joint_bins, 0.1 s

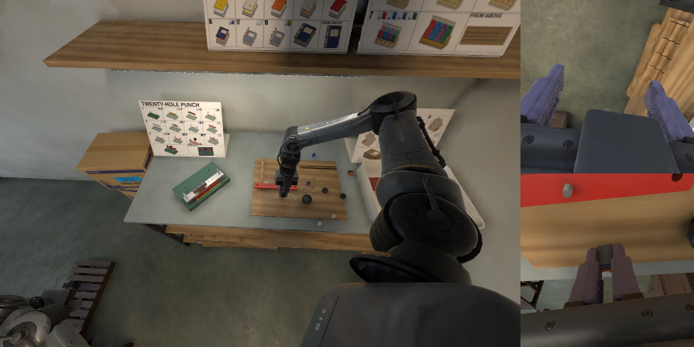R joints 75 79 -109 104 -59 8 -14, 315 -408 74, -14 30 -94, -80 -59 -7, 15. L joints 34 6 -3 74 21 -109 14, 604 303 151, 0 0 -100, 58 -82 0, 94. Torso joints 573. Base. Camera 200 -57 812, 31 -44 -85, -82 -57 0

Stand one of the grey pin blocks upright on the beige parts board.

126 140 128 129 141 129 96 1 128 128 128 128 128 128 128 255 128 128 128 128
